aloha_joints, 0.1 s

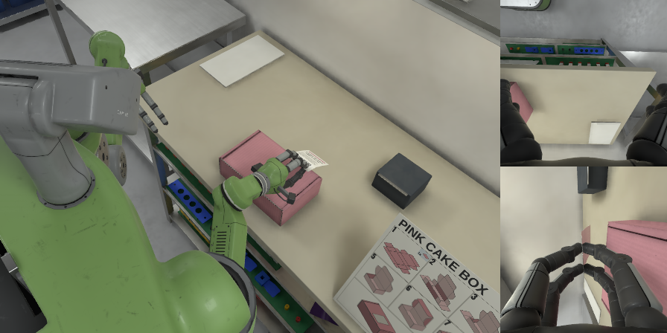R joints -45 -17 47 80 -31 -67 -112, 578 71 1042, 94 4 -33, -33 -2 -94, 0, tips 18 -7 146, 18 4 146, -18 5 146, -18 -6 146. L joints 54 -21 95 43 66 -142 -84, 372 521 1036, 21 0 -98, 0 100 0, 126, tips 18 101 127, 18 -102 129, -18 -101 129, -18 101 129. Torso joints 758. Base. Camera -6 -370 1958, 41 45 -79, 75 -66 2
[0.934, -0.359, 1.652, 0.756, 1.146, -2.476, -1.469, 1.00, 0.018, 0.101, 0.127, 0.018, -0.102, 0.129, -0.018, -0.101, 0.129, -0.018, 0.101, 0.129, -0.783, -0.292, 0.816, 1.396, -0.545, -1.172, -1.963, 0.00, 0.018, -0.007, 0.146, 0.018, 0.004, 0.146, -0.018, 0.005, 0.146, -0.018, -0.006, 0.146, 0.758, 0.000, 0.000, 0.000]

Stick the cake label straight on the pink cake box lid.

[0.934, -0.359, 1.652, 0.756, 1.146, -2.476, -1.470, 1.00, 0.018, 0.101, 0.127, 0.018, -0.102, 0.129, -0.018, -0.102, 0.129, -0.018, 0.102, 0.129, -0.908, -0.277, 0.817, 1.384, -0.576, -1.288, -1.856, 0.00, 0.018, 0.003, 0.141, 0.018, -0.009, 0.138, -0.018, -0.010, 0.139, -0.018, 0.010, 0.138, 0.758, 0.000, 0.000, 0.000]
